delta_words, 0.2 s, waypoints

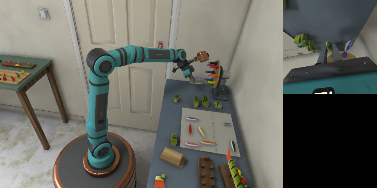R 371 763 1140, 56 82 -12, 17 2 99, 18. Base. Camera 875, 0 61 79, 100 0 0

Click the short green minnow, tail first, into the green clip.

R right 9 down 3 away 4 tipaway 1 cw 1 tipright 1 close 18 B500500500
